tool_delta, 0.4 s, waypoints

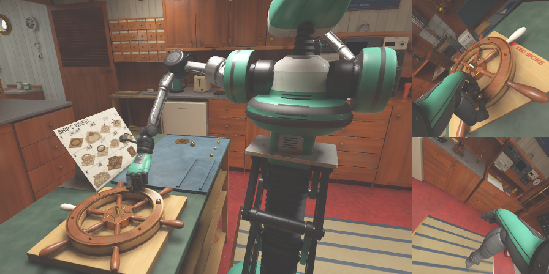R 549 86 1368, 0 100 0, 43 0 91, 96, tips 15 -12 123, 21 106 124, 4 106 125, -13 107 122, -28 104 102. L -262 489 794, 2 100 -2, 23 1 97, 14, tips 17 -27 106, 17 -67 108, 6 -44 74, -10 -41 65, -22 -39 59. Base. Camera 558, -1 34 94, 100 2 0

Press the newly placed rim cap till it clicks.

L499501483499503500501t500499500i500500500m500500500r500500501l500500501
